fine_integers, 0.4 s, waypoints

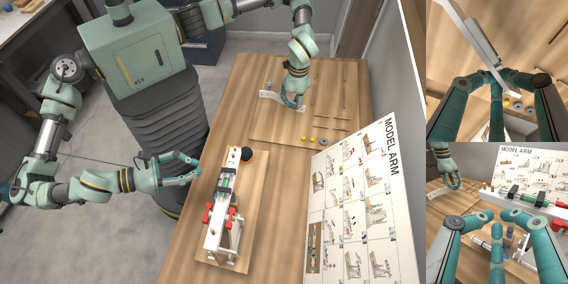R 517 -44 239, 28 94 -22, 80 -35 -48, 12, tips 0 -14 147, 12 7 147, -12 7 146. L 393 404 85, 0 0 -100, -22 98 0, 3, tips 0 14 146, 4 -5 145, -7 -5 144. Base. Camera 856 -101 799, -56 20 -81, 50 85 -13
51704,-4390,23928,-17588,-7111,-9425,1215,0,-1399,14664,1246,675,14676,-1210,718,14629,39326,40433,8511,-3469,31214,-6,344,0,1414,14588,450,-465,14532,-714,-472,14388,0,0,0

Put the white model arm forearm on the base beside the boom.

51927,-4696,23808,-17569,-7081,-9411,1206,0,-1407,14602,1266,744,14657,-1171,650,14648,39553,40161,8572,-3473,31237,47,0,0,53,13916,-884,547,13475,506,280,13616,-787,787,2
